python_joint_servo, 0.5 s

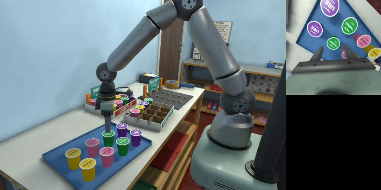R joints -16 29 9 109 -7 43 -7, 488 190 868, 0 -1 -100, -59 81 -1, 69. Torso joints 468. Base. Camera 49 720 1262, 44 -83 -35, -87 -48 4
arm.servo_j([-0.274, 0.510, 0.161, 1.899, -0.124, 0.744, -0.129])
arm.gripper.move(0.069)
torso.move(0.468)
base.move(0.000, 0.000, 0.000)

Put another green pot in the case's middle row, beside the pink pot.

arm.servo_j([-0.279, 0.550, 0.155, 1.909, -0.132, 0.692, -0.123])
